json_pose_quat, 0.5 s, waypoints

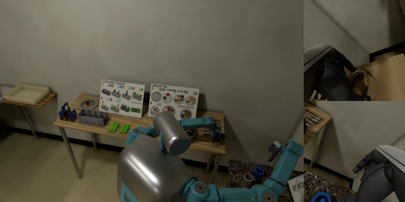R 635 -340 224, -7 16 -98, 92 40 0, 39, tips 15 9 124, 15 84 126, 6 44 74. L 675 10 42, 0 0 -100, -90 43 0, 36, tips 15 -12 124, 15 -82 126, 6 -43 74. Base. Camera -388 -492 1194, 52 62 -59, 76 -65 -2
{"right": {"position": [0.635, -0.340, 0.224], "rotation": [0.074, -0.546, -0.833, -0.048], "gripper": 0.039, "thumb": [0.015, 0.009, 0.124], "index": [0.015, 0.084, 0.126], "middle": [0.006, 0.044, 0.074]}, "left": {"position": [0.675, 0.010, 0.042], "rotation": [0.001, -0.534, 0.846, 0.001], "gripper": 0.036, "thumb": [0.015, -0.012, 0.124], "index": [0.015, -0.082, 0.126], "middle": [0.006, -0.043, 0.074]}, "base": [0.000, 0.000, 0.000]}

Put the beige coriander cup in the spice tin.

{"right": {"position": [0.635, -0.340, 0.223], "gripper": 0.040, "index": [0.015, 0.085, 0.126]}, "left": {"position": [0.675, 0.010, 0.046], "gripper": 0.019, "thumb": [0.016, -0.025, 0.123], "index": [0.016, -0.069, 0.124], "middle": [0.006, -0.043, 0.069]}}
